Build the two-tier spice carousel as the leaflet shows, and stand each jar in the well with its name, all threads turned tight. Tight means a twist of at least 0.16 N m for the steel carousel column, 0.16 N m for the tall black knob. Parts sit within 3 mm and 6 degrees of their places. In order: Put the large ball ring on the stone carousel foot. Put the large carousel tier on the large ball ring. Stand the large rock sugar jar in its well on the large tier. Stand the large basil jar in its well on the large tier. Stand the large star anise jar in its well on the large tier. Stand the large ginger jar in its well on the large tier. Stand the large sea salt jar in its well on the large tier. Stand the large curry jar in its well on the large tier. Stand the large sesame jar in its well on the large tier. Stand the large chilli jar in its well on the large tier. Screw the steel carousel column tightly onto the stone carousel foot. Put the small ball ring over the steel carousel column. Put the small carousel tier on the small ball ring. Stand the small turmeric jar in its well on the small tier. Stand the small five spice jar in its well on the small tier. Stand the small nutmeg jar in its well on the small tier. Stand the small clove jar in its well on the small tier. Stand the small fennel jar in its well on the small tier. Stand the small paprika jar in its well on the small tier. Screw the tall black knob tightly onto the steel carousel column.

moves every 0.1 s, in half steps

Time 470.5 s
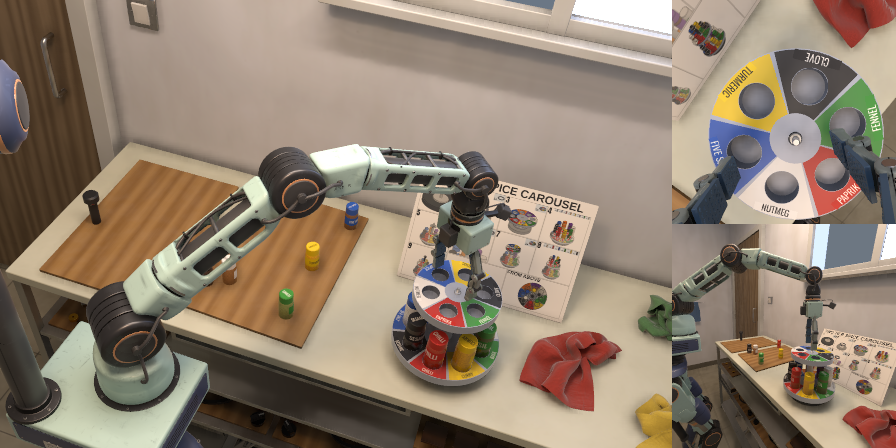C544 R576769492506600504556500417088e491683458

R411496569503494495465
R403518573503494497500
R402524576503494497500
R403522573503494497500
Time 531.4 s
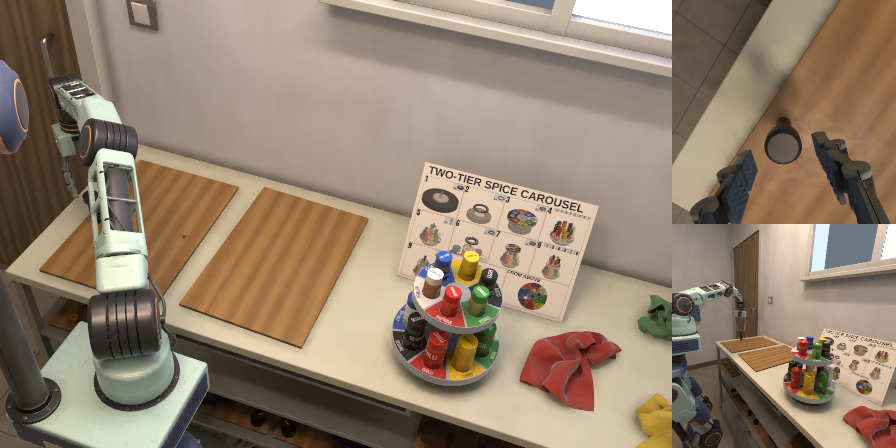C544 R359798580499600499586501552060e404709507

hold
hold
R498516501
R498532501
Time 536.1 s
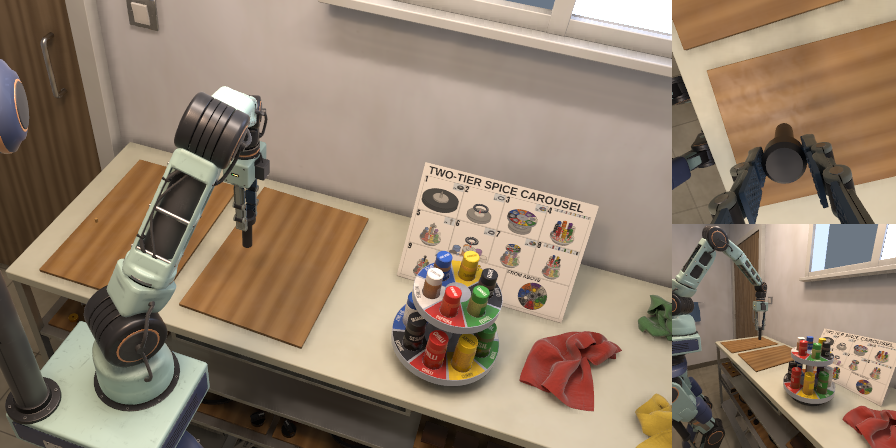C544 R464774533499600500533500594038e463661456

R500500500
B503495500
B507488500
B510483500
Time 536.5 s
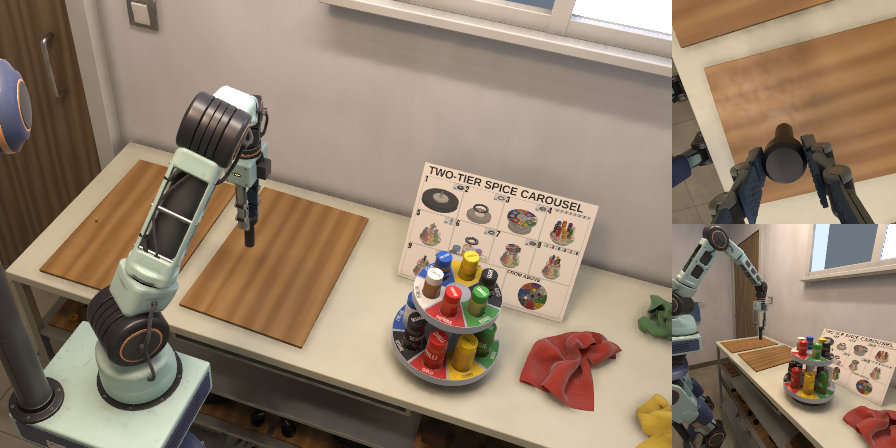C544 R467773533500600500533500594038e465661456

B509486500
B505493500
hold
hold
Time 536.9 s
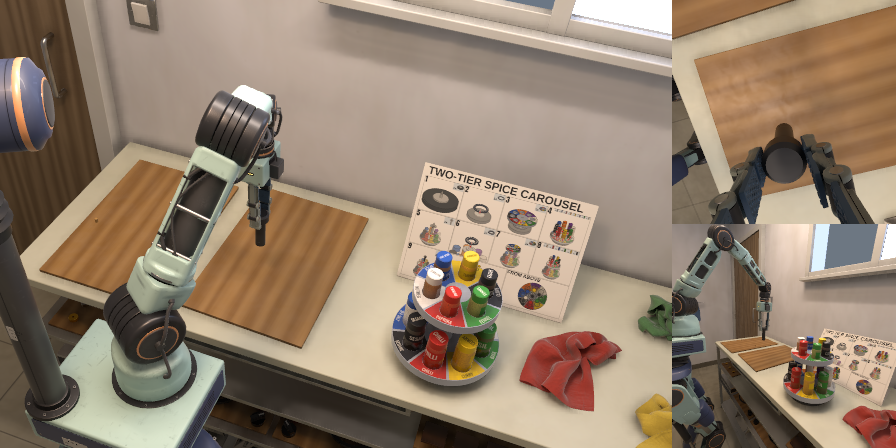C544 R472774535499600500533500594038e470661458

hold
hold
hold
R522488490500496500500
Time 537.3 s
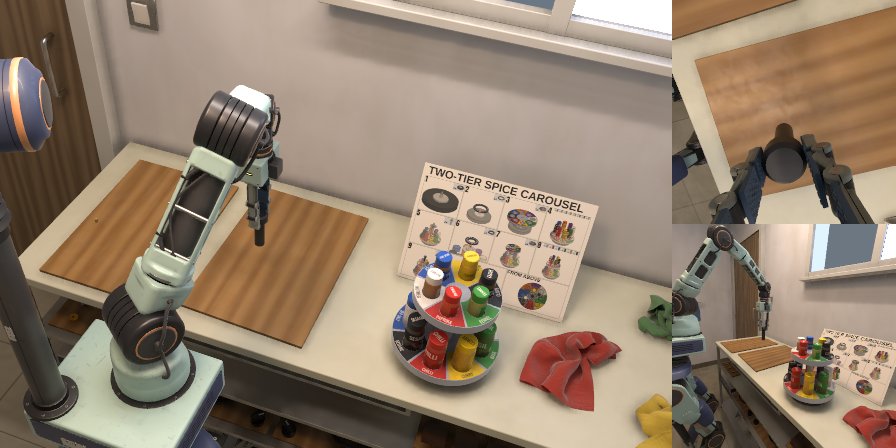C544 R472773534500600500533500595038e469661458

R548476477500490500500
R573464464500486500500
R590456458500482500500
R600452455500480500500
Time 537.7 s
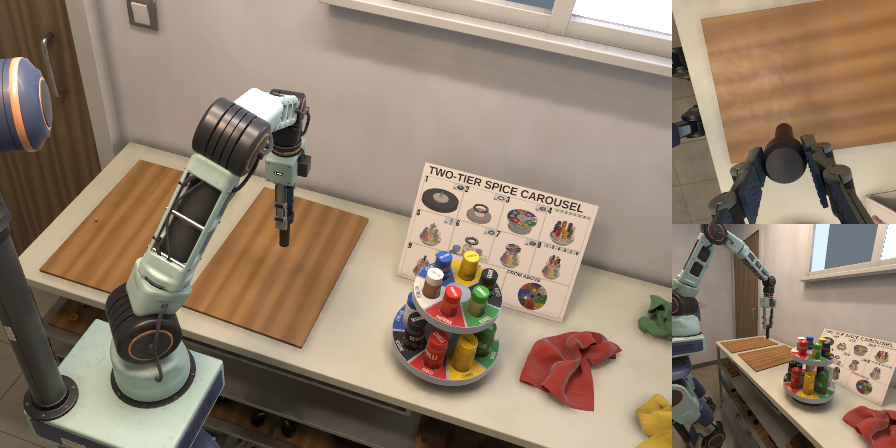C544 R489765526499600501521500598038e471658449

R601450453498480501500
R599450453498480501500
R597454454499480498500
R601452453499480498500
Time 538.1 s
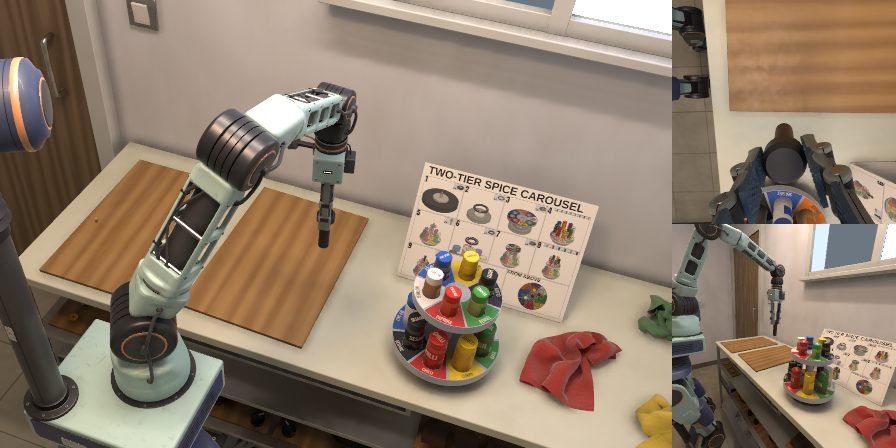C544 R511754516499600501506499600038e474658441

R599452453498480499500e532512473
R599452453498480501500
R601452453500480500500
R599452453499480498500
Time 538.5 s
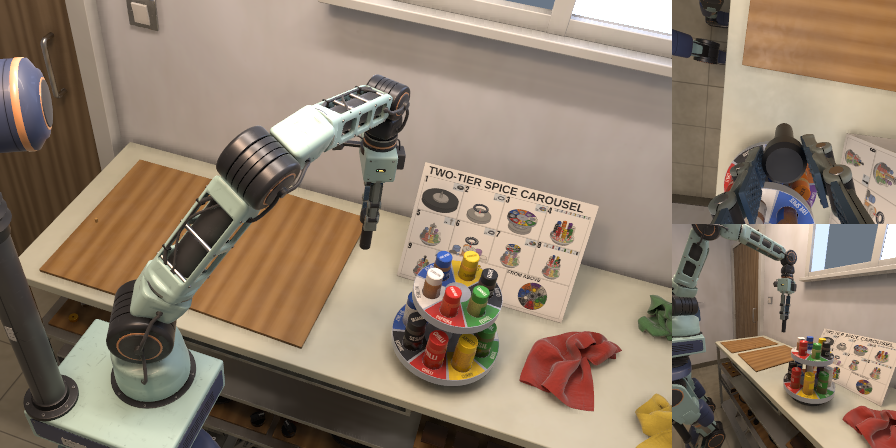C544 R534743506499600500490500599038e482661436

R601452453499480498500
R600454455499480498500
R600452455500480500500
R600452455498480501500
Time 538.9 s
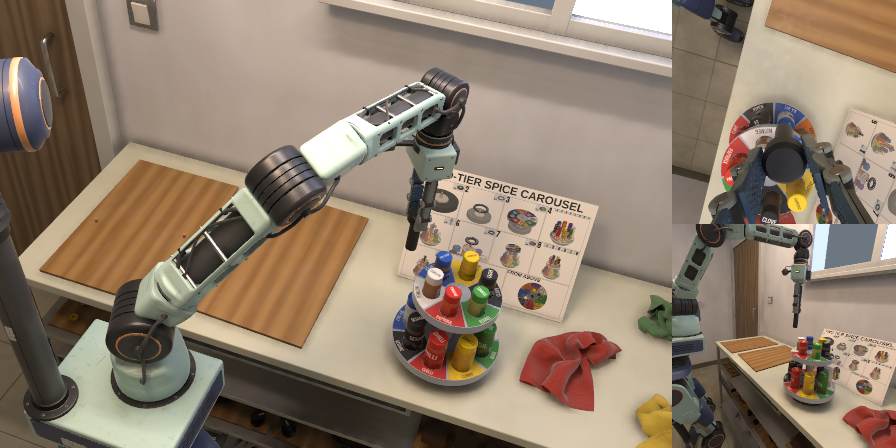C544 R556732496498600500474499597038e491668435

R598460455498480499500
R593492459499480498500
R582530466499484498500
R554574484499490498500
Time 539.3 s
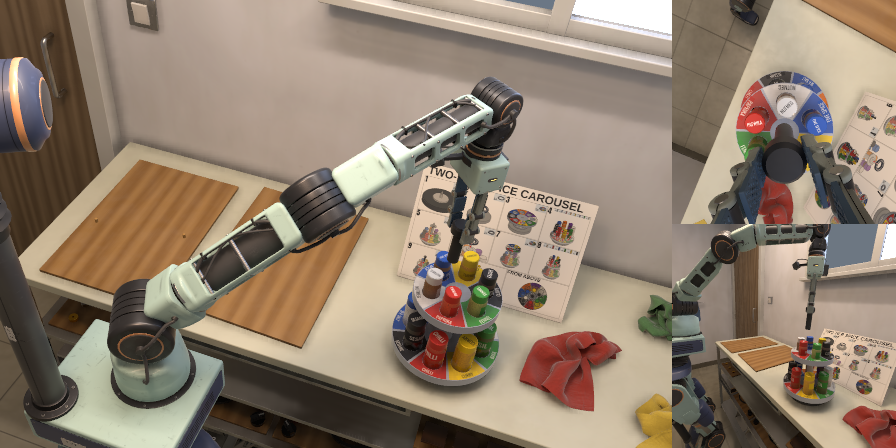C544 R575733487498600500462499592038e503681440

R524600498
R507586502
R501562504
R501532502e505504486
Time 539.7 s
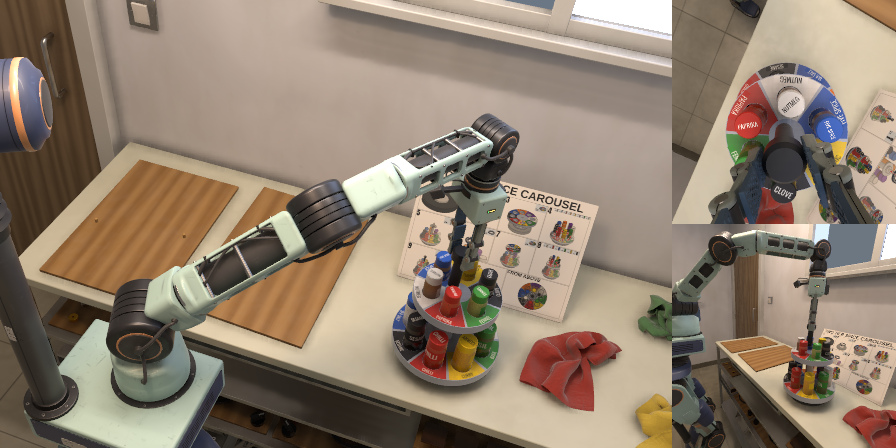C544 R577750487499600500461500592038e506684437

hold
R498500501
hold
R501500502
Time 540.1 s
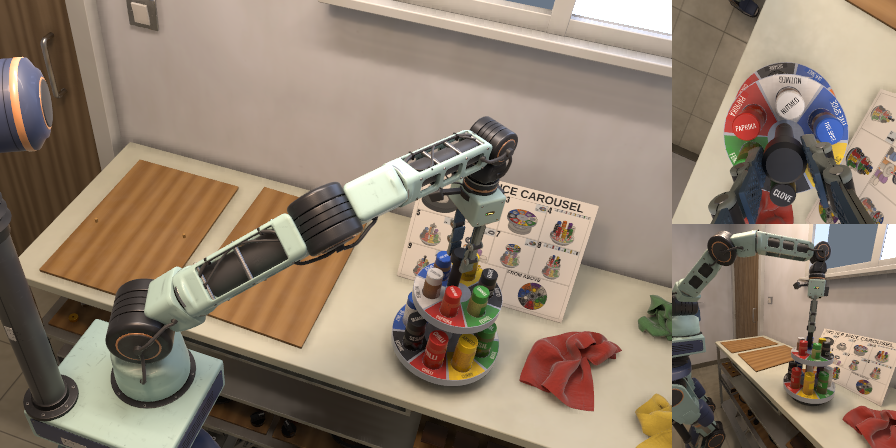C544 R577751487499600500461500592038e506684435

R509502502
R516506504
R516508506
R514506507
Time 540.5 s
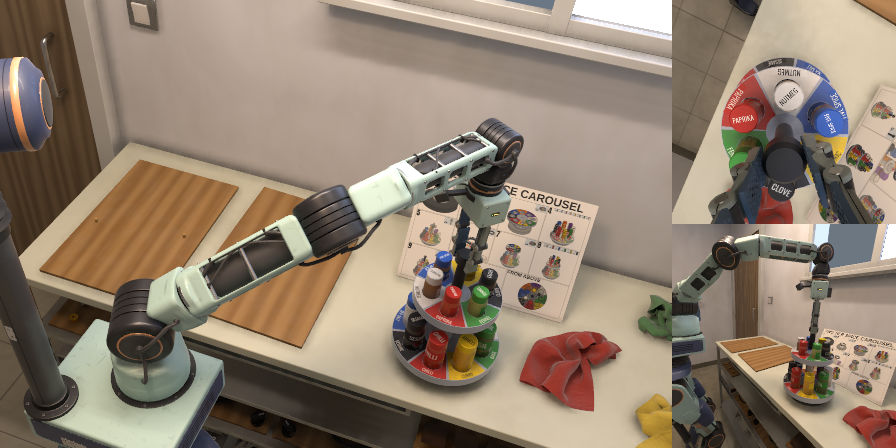C544 R580752488499600500461500592038e508687438

R509504504499500498500
R504508501499500498504
R500510500
R500510500
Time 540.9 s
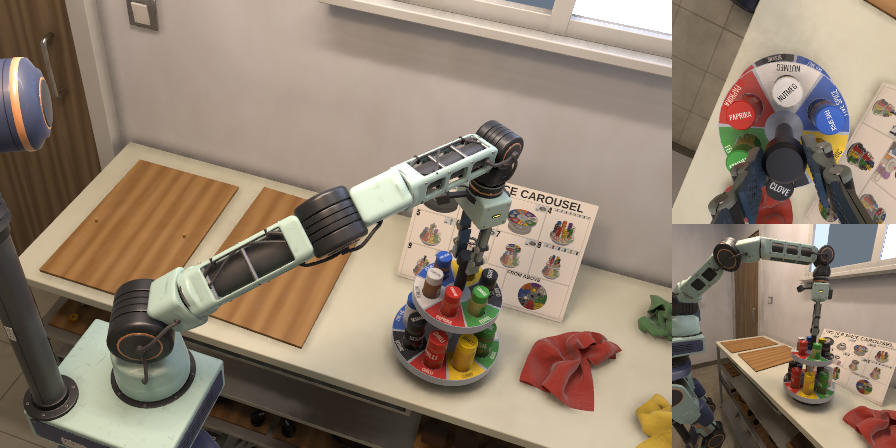C544 R581754489500600500461500592038e509688439

R500512500
R500514500
hold
R502504501
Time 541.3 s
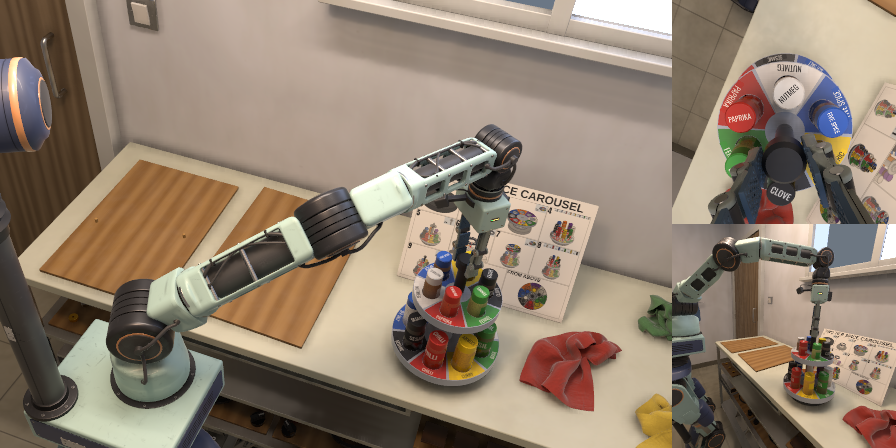C544 R581756488500600500461500592038e509688438

hold
hold
R502504501500550500500
R502504501500600500500
R502504501500618500500
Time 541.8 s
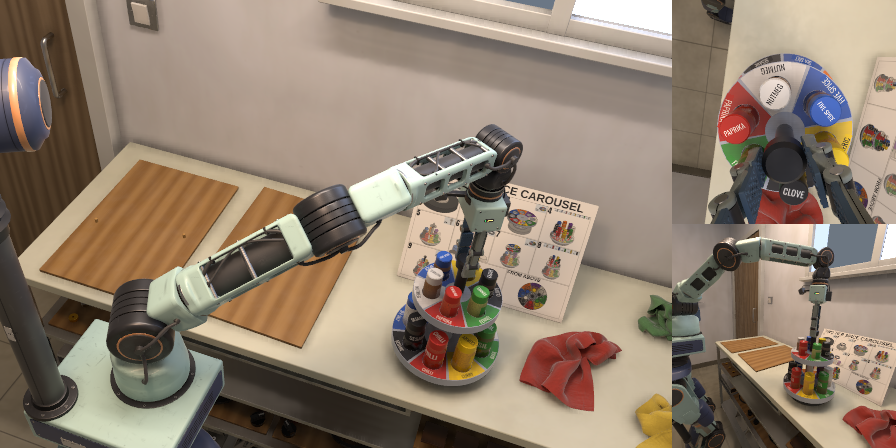C544 R581756489499600500497500600038e508688439

R502504501499618498500
R502504501499620498500
R502504499499618498500e494494508
R502504499500622500500
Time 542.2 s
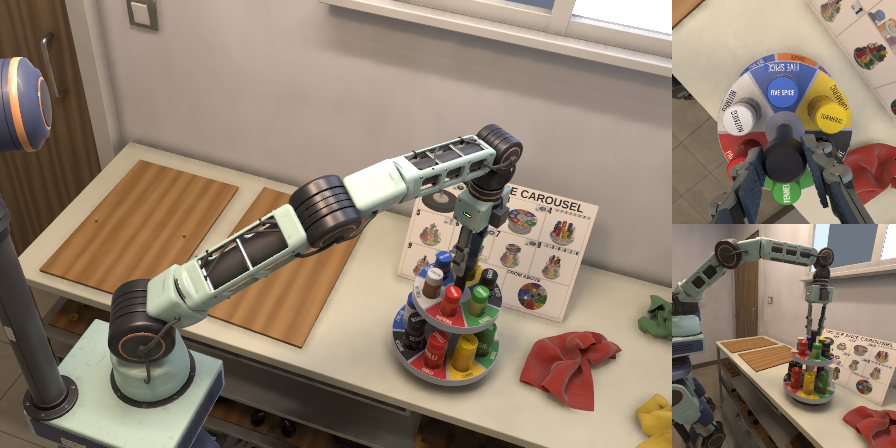C544 R581756489499600500568501574038e507686442

R502504499500620500500
R500502500499618498500
R499502498499620498500
R499502498499620498500
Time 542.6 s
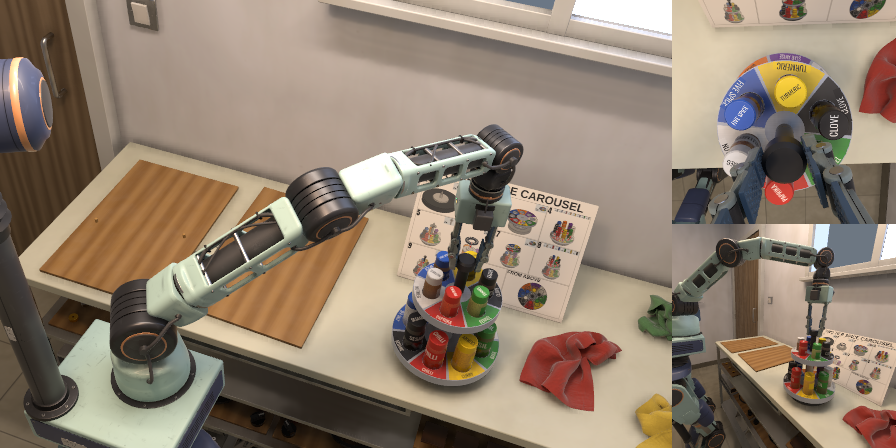C544 R581756489499600500600501492038e505685445

R499502498498618501500
R500502500498616501500
R498502499498618501500
R498502499500618500500e494496510
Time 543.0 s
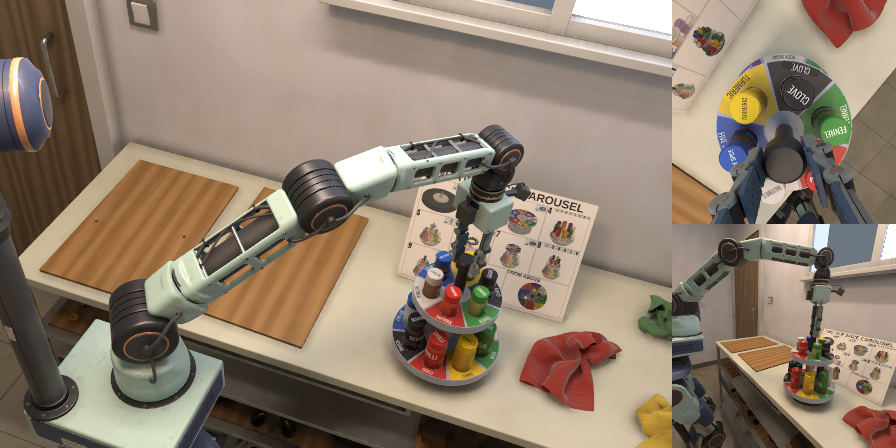C544 R581756489499600500555501417038e503684448

R498502501498618501500
R498502501498616501500
R498502501498616501500
R498502501498618501500
